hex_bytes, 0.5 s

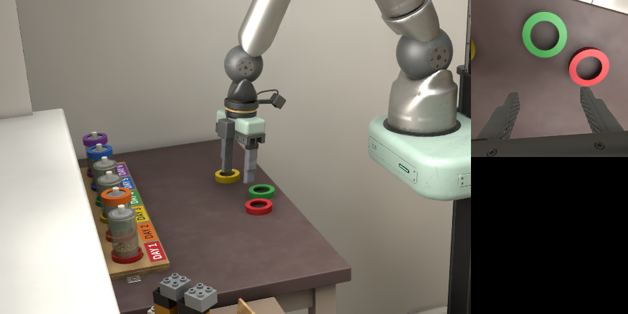R -25 590 1463, -10 99 -7, 57 0 -82, 69. Camera 659, -2 36 93, 100 5 0

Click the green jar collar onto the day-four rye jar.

ABA7FE8EA7D97C173E5FE
